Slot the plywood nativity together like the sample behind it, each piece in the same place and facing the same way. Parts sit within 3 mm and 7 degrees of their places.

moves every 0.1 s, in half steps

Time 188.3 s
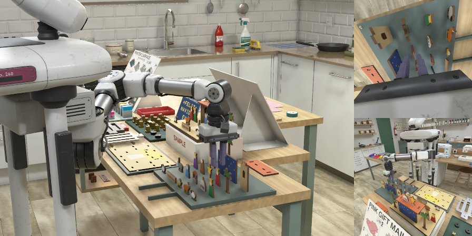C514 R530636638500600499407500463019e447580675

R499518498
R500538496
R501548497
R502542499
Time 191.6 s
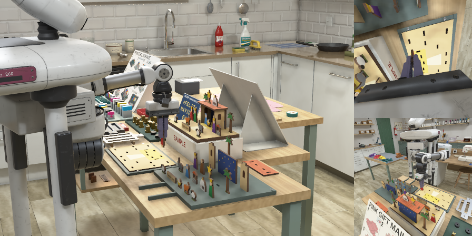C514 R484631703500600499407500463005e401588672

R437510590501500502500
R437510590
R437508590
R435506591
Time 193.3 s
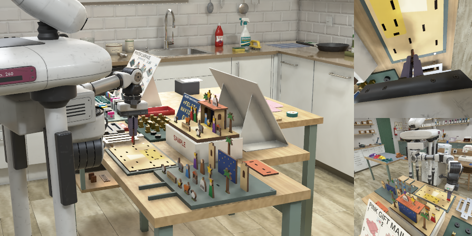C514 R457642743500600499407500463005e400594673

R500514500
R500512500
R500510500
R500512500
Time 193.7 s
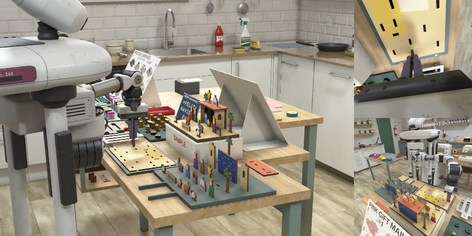C514 R457644743500600499407500463005e400596674

R500514500
R500516500
R500516500
hold
hold
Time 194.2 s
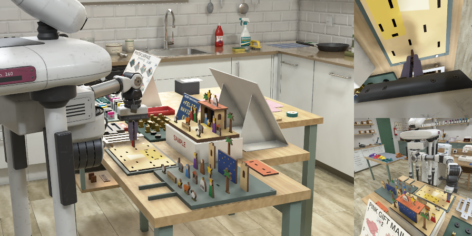C514 R457646743500600500407500463005e400597673

R500506500500500500500
R500502500500500500514
hold
hold
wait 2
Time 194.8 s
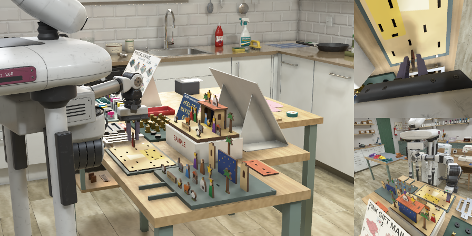C514 R457646743500600499407500463019e399597673

hold
R500496500
R500478500
R500458500
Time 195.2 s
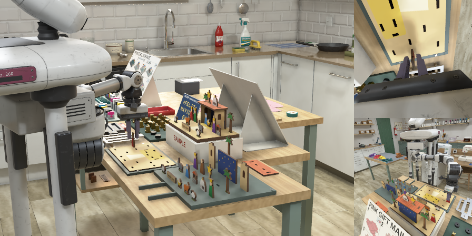C514 R457643743500600499407500463019e400596673

R502436499
R503428492
R513444467
R525470438
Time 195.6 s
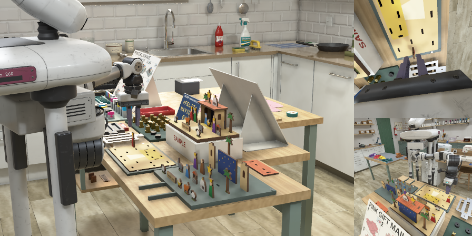C514 R458631738500600500407500463019e400589672

R535494415
R542508401499500498500
R545516396
R545518396
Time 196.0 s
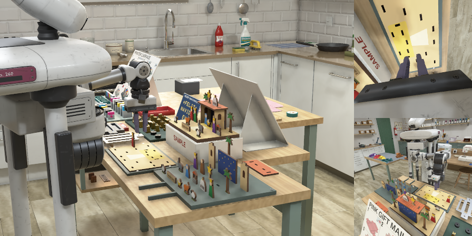C514 R467632718500600500407500463019e393589669

R545518396
R546518393
R546518393
R544516394497500499500
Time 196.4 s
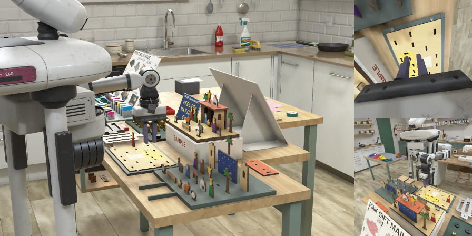C514 R476636696500600500407500463019e390589668

R545516396
R545518396
R543520399
R538522407
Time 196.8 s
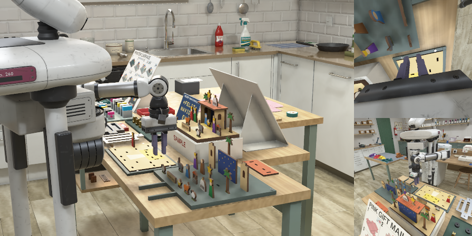C514 R484639674500600500407500463019e393589669

R527528438
R515530468
R506520489
hold
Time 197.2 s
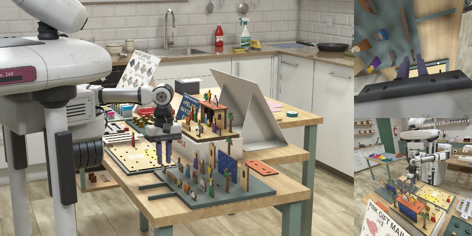C514 R487644668500600499407500463019e397590671

hold
R498500501
R498504501
R500514500
R499526498
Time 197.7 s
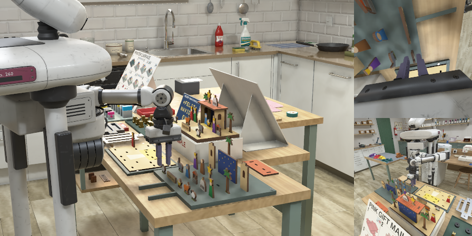C514 R487646668500600499407500463019e396591671

R499530498498500501500
R500528500498500501481
R500516500500500500500
hold
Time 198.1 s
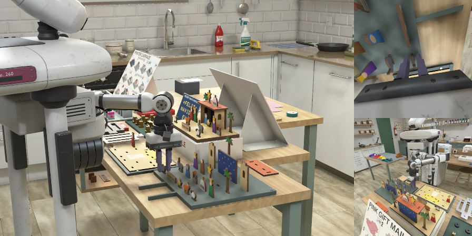C514 R487651667500600498407499463014e396593672

R500500500
hold
hold
R500498500
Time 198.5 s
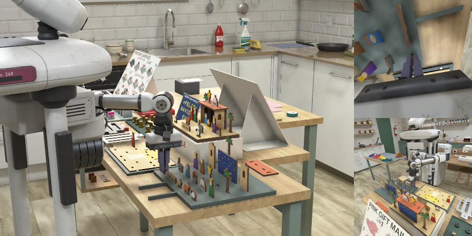C514 R487651668500600499407499463005e396593672

R500482500
R498466505
R482464525500494500500
R465472546500484500500
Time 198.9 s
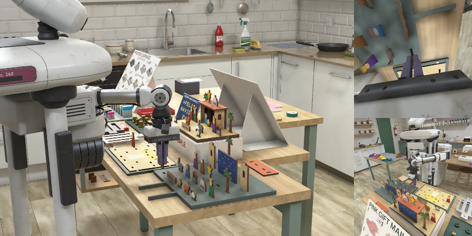C514 R485645671500600499408499460005e395591671

R452484564500460500500
R448494570500438500500
R452500564500424500500
R460500555500422500500
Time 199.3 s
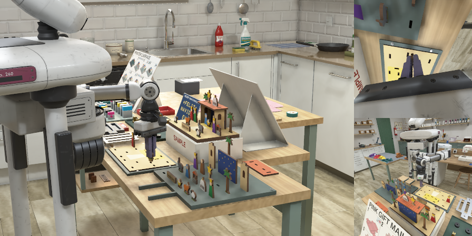C514 R475643685501600498436499424005e387589666

R465500548500422500500
R468500545500420500500e484492487
R471500540501420502500e487494490
R471500540501420502500e490492491
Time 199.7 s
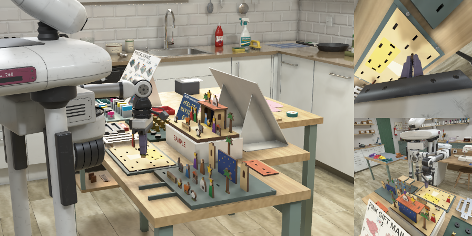C514 R468643694501600498488498401005e383588663

R471500540502420499500e489488489
R472500537502420499500e491484488
R472500537501420502500
R472500537501420502500
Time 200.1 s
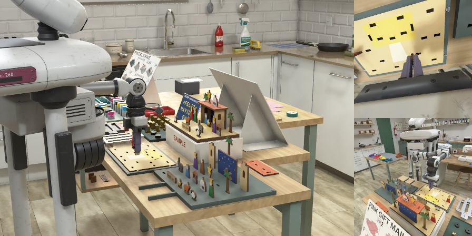C514 R463643702501600499546498411005e381585661

R473500539500420500500
R473500539500418500500
R471498540501420502500
R469498540501420502500
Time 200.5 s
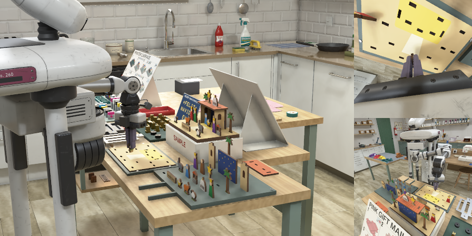C514 R457643710501600499587499451005e381582660

R468500543503420501500
R467500546501420502500
R462500552501422502500
R457500558501424502500
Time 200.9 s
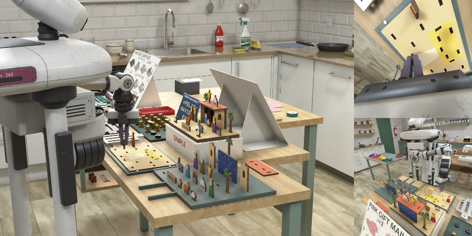C514 R449643721500600499600500508005e382579660

R449502568503436501500
R448506570503452501500
R462518552501474502500
R479526528500490500500
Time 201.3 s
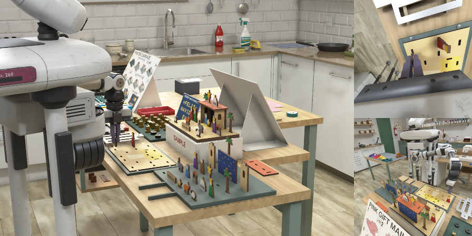C514 R440646733500600499593501537005e385581662

R491518510
hold
hold
hold
R502502499
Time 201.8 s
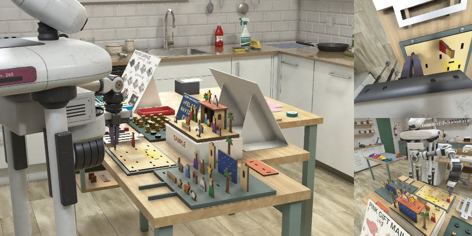C514 R440647734500600499593500537005e385582662

R502504499
R503506501
R500506500
R500508500
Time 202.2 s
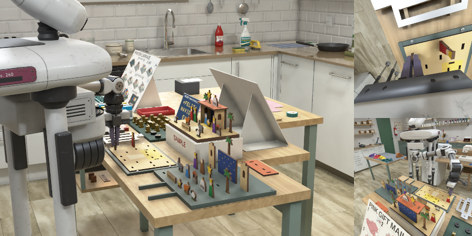C514 R440648734500600499593500537005e385582663

R500510500
R500512500
R500516500
R500516500499500498500
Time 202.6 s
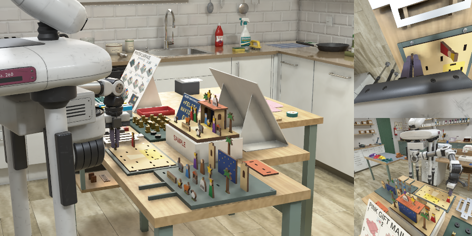C514 R440651734500600499593500537005e385583663

R500514500
R499510498
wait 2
R500506500
R500504500498500501514
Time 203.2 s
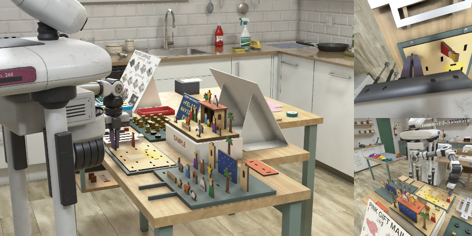C514 R440651734501600499593499537005e384584663

R500502500
hold
hold
hold
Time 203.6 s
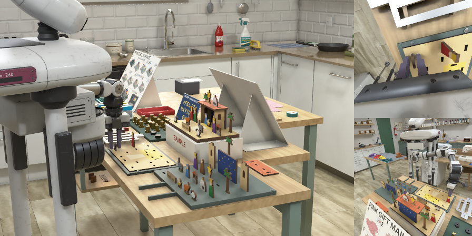C514 R440651734501600499593500537019e384584663

hold
R500496500
R500480500
R500460500
